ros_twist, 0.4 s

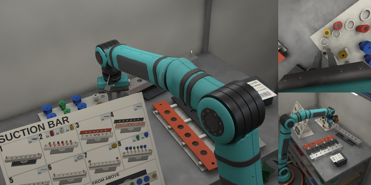R 773 -59 40, 0 0 -100, 54 84 0, 19. Base. Camera -109 515 849, 64 -50 -59, -64 -76 -4

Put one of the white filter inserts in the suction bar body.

twist: {linear: {x: 0.000, y: -0.017, z: 0.130}, angular: {x: 0.00, y: 0.00, z: 0.00}}
gripper: {position: 0.000}
cmd_vel: {linear: {x: 0.000, y: 0.000}, angular: {z: 0.000}}
